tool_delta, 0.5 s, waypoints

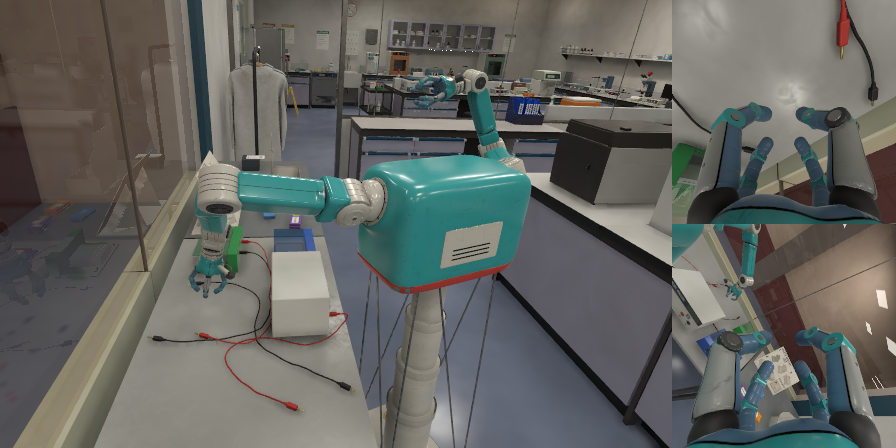R 278 162 1426, -93 21 -31, -36 -32 88, 39, tips 0 -27 123, 26 0 123, 0 26 123, -26 0 123. L -360 721 1078, -21 98 5, 14 8 -99, 40, tips 0 26 123, 27 0 123, 0 -27 123, -27 0 123. Base. Camera 813, 2 41 91, 100 -5 0

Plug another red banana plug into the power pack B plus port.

R500500500500500500501t500500500i501500500m500501500r499500500 L507611496507493456499t500500500i501500500m500500500r499500500 B500500500
